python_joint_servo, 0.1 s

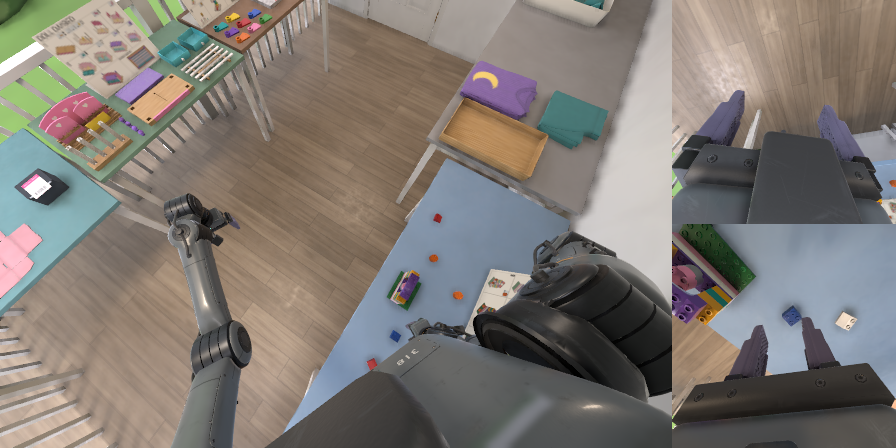R joints -7 55 -104 128 52 -67 -36, -20 -194 914, 0 0 -100, -100 10 0, 44. L joints 32 -3 -4 61 -3 -93 8, 607 188 980, 0 0 -100, 0 -100 0, 94. Torso joints 706. Base. Camera 205 -28 1730, 27 -17 -95, -53 -85 0
right.servo_j([-0.126, 0.957, -1.816, 2.237, 0.912, -1.163, -0.624])
right.gripper.move(0.044)
left.servo_j([0.562, -0.052, -0.077, 1.065, -0.054, -1.629, 0.147])
left.gripper.move(0.094)
torso.move(0.706)
base.move(0.000, 0.000, 0.000)

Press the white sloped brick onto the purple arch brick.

right.servo_j([-0.200, 0.823, -1.830, 2.102, 1.039, -1.124, -0.557])
left.servo_j([0.562, -0.053, -0.077, 1.064, -0.054, -1.628, 0.147])
